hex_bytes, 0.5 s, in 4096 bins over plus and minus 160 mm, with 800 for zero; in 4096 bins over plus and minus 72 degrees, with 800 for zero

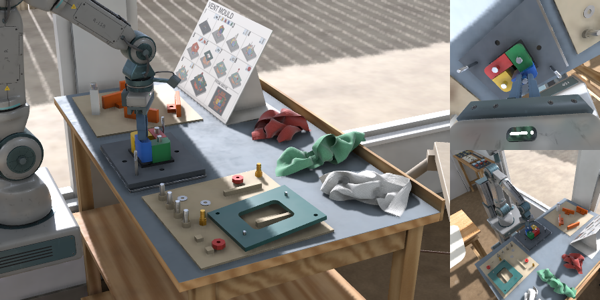R -207 726 1631, 0 100 0, -8 0 -100, 12. Base. Camera 1674, 0 43 90, 100 0 0

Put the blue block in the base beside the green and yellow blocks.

7F781986C800800800FFF800800800
